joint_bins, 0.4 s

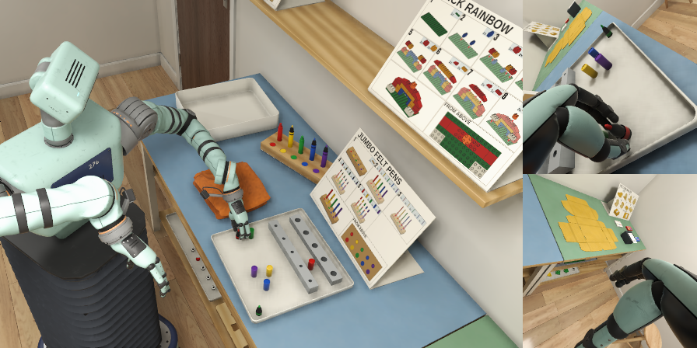R joints 139 71 -104 115 -110 81 -131, 478 -144 1187, 0 0 -100, 100 0 0, 81, tips 13 -10 103, 18 89 104, 3 90 105. L joints -13 54 -2 127 62 -66 28, 353 332 807, 0 0 -100, -95 32 0, 24, tips 12 -21 105, 18 -57 105, 3 -57 105. Torso joints 245. Base. Camera 1005 -553 2064, -41 62 -67, 81 58 5

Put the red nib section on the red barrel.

128 128 128 128 128 128 128 255 128 128 128 128 128 128 128 128 128 128 128 128 128 128 128 128 43 128 123 128 128 132 128 128 132 128 128 128 128 128
